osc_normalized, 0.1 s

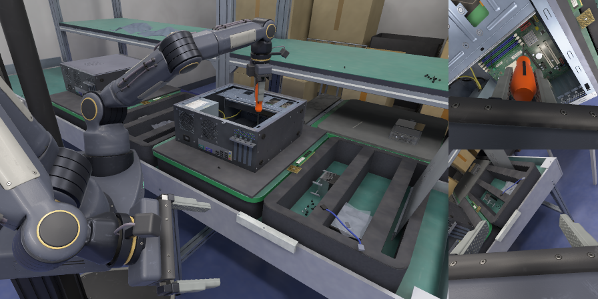R 351 -386 307, 83 32 -46, 5 -87 -50, 110. L 582 271 326, 3 3 -100, 8 -100 -3, 32. Camera 334 -728 672, 11 87 -49, 99 -12 2

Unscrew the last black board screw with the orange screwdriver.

[0.000, 0.000, 0.000, 0.000, 0.000, 0.000, -1.00, 0.000, 0.000, 0.000, 0.000, 0.000, 0.000, 1.00]
